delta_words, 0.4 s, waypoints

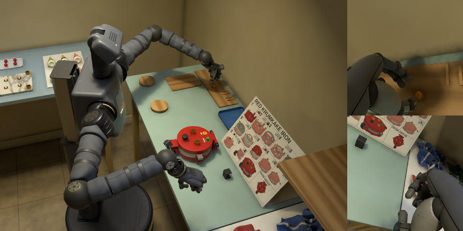R 111 1113 848, 0 100 1, 99 0 14, 12, tips 18 28 107, 17 66 108, 7 43 74, -10 40 66, -21 39 59. L 289 1228 1738, 0 100 0, -64 0 -77, 25, tips 15 -27 125, 24 -67 126, 6 -67 126, -10 -40 66, -21 -39 60. Base. Camera 1295, 2 66 75, 100 -4 0

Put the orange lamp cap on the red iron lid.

R right 0 open 1t500499500i501501500m500500499r500500500l500500499 L left 1 down 43 away 1 tipaway 0 open 1t500500500i500500500m500500500r500500500l500500500
